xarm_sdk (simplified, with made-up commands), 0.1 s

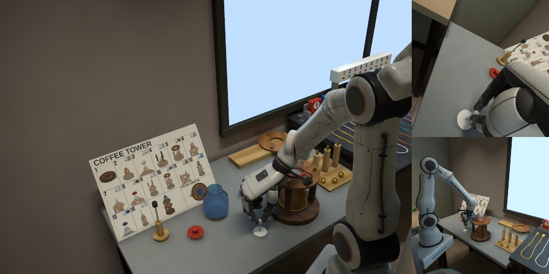R 411 -78 66, -1 0 -100, 64 77 -1, 0, tips 21 50 176, 23 78 178, 9 62 97, -14 57 86, -30 57 78. Base. Camera -84 663 935, 59 -62 -52, -75 -66 -7
arm.set_servo_cartesian([410.9, -78.1, 66.5, -179.6, -0.3, 140.5])
arm.set_gripper_position(0)
arm.move_thumb(21.2, 49.8, 176.4)
arm.move_index(22.9, 78.2, 178.4)
arm.move_middle(9.1, 61.8, 96.9)
arm.move_ring(-13.7, 57.1, 86.3)
arm.move_little(-29.5, 56.7, 77.6)
base.move(0.0, 0.0, 0.0)

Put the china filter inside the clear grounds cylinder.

arm.set_servo_cartesian([411.3, -78.1, 69.0, -179.6, -0.3, 140.5])
arm.set_gripper_position(1)
arm.move_thumb(22.0, 57.0, 174.2)
arm.move_index(23.7, 71.0, 175.3)
arm.move_middle(9.1, 61.8, 93.0)
arm.move_ring(-13.7, 58.1, 82.3)
arm.move_little(-29.5, 57.6, 74.6)
